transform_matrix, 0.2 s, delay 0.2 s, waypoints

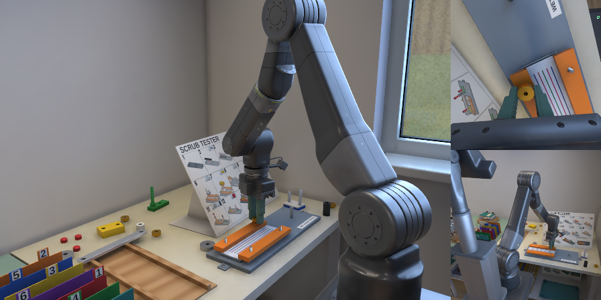R 458 -201 52, -1 0 -100, -93 36 1, 26. Base. Camera -115 690 508, 59 -77 -24, -80 -61 -1
matrix: -0.356 -0.934 -0.006 0.458 -0.935 0.356 0.000 -0.201 0.002 0.006 -1.000 0.052; gripper: 0.026
base: 0.000 0.000 0.000

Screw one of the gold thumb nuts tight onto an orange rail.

matrix: -0.952 -0.306 -0.008 0.458 -0.306 0.952 -0.002 -0.201 0.008 0.000 -1.000 0.053; gripper: 0.020
base: 0.000 -0.001 0.000
